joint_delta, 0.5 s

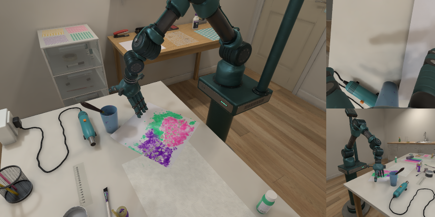R joints -1 41 102 16 29 -128, 631 -68 61, 14 -24 -96, -49 83 -28, 126, tips 0 -102 125, 35 98 133, 12 99 132, -12 98 133, -35 102 129. Camera 860 700 667, -38 -67 -63, -87 49 2

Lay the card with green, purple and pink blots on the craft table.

R535546471451502490500t500499500i500504496m500503497r500504495l500500500
